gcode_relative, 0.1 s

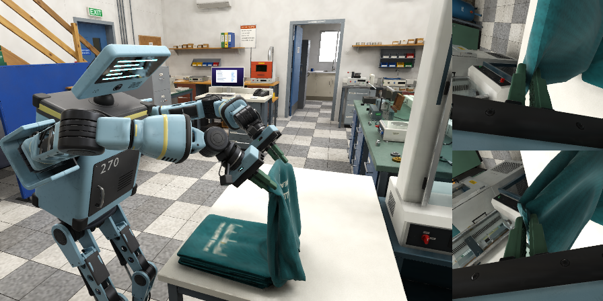R 723 -104 340, 72 28 -64, -66 -1 -75, 6. L 719 105 340, 73 -26 -63, -66 -1 -75, 7. Base. Camera 868 -827 696, -34 88 -32, 93 35 -1

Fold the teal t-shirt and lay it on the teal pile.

T1 G91 G1 X-9.3 Y0.0 Z-3.6 A0.0 B-0.3 C0.0 S0.0
T2 G91 G1 X-8.8 Y0.3 Z-3.9 A0.0 B-0.3 C0.0 S0.0
